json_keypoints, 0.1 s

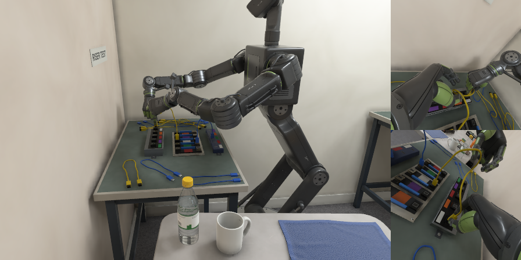R 569 -201 89, -8 -1 -100, 2 100 -1, 0, tips 20 37 124, 16 58 126, 7 45 63, -10 43 56, -21 42 51. L 544 -71 202, -4 -83 -55, -100 2 4, 27, tips 15 -26 124, 24 -68 125, 7 -68 125, -10 -40 66, -21 -39 60. Base. Camera 500 1186 553, -10 -93 -35, -99 11 -1
{"right": {"points": [578.0, -199.7, 208.6, 568.8, -211.0, 89.0, 569.2, -191.0, 88.8], "thumb": [19.7, 36.8, 124.0], "index": [15.7, 57.5, 125.6], "middle": [6.8, 44.6, 62.9], "ring": [-9.7, 42.8, 56.1], "little": [-21.5, 41.9, 50.5]}, "left": {"points": [548.3, 29.1, 267.9, 520.1, -70.7, 203.0, 567.5, -71.4, 200.9], "thumb": [15.0, -25.6, 124.4], "index": [24.1, -68.2, 125.3], "middle": [6.5, -68.0, 125.0], "ring": [-10.0, -40.2, 66.2], "little": [-21.3, -39.0, 59.6]}, "base": [0.0, 0.0, 0.000]}

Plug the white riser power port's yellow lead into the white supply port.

{"right": {"points": [577.9, -199.9, 206.7, 568.5, -211.5, 87.2, 568.9, -191.2, 86.9], "thumb": [17.7, 55.8, 117.0], "index": [19.7, 37.5, 117.6], "ring": [-9.9, 42.1, 55.9], "little": [-21.1, 42.0, 50.3]}, "left": {"points": [548.6, 29.0, 267.8, 520.3, -70.8, 202.9, 568.0, -71.5, 200.8], "thumb": [14.9, -25.8, 124.4], "middle": [6.5, -68.8, 125.1], "ring": [-10.0, -40.2, 66.3], "little": [-21.0, -39.0, 58.9]}, "base": [-0.1, 0.0, 0.000]}
